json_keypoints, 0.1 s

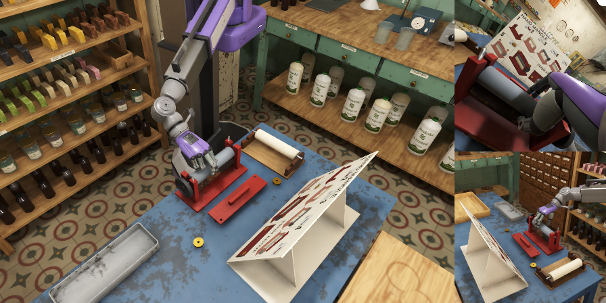R 357 -622 95, 34 -6 -94, 92 -17 34, 51, tips 15 15 122, 23 80 123, 6 80 123, -8 31 78, -18 32 70. Base. Camera 747 -1151 852, -36 60 -72, 85 53 2
{"arm": {"points": [316.5, -615.0, 207.3, 324.2, -616.2, 82.5, 389.4, -628.5, 106.6], "thumb": [15.4, 14.9, 121.6], "index": [23.5, 80.5, 122.9], "middle": [6.3, 80.4, 123.1], "ring": [-8.2, 31.5, 78.4], "little": [-18.2, 32.4, 70.4]}, "base": [0.0, 0.0, 0.000]}

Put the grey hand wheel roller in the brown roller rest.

{"arm": {"points": [316.7, -615.1, 207.5, 327.4, -616.9, 83.8, 386.3, -627.9, 105.5], "thumb": [15.4, 18.9, 121.6], "index": [23.5, 75.5, 122.9], "middle": [6.3, 75.4, 123.1], "ring": [-8.3, 31.2, 77.6], "little": [-18.0, 32.6, 70.8]}}
